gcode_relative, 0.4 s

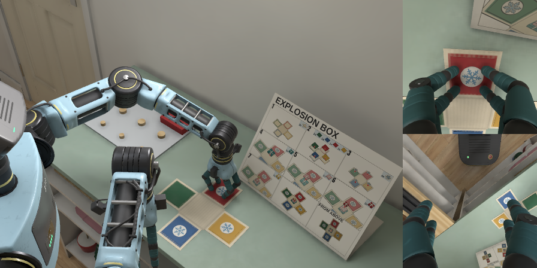R 333 -102 294, 0 0 -100, 0 100 0, 112, tips 19 -66 131, 19 66 131, -19 66 131, -19 -66 131. L 572 233 20, 1 1 -100, 68 -73 0, 33, tips 19 25 131, 19 -24 131, -19 -24 131, -19 24 131. Base. Camera 366 -683 1121, 11 72 -68, 99 -15 0

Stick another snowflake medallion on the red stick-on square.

T2 G91 G1 X-22.2 Y3.5 Z-4.5 A0.0 B0.0 C0.0 S33.0
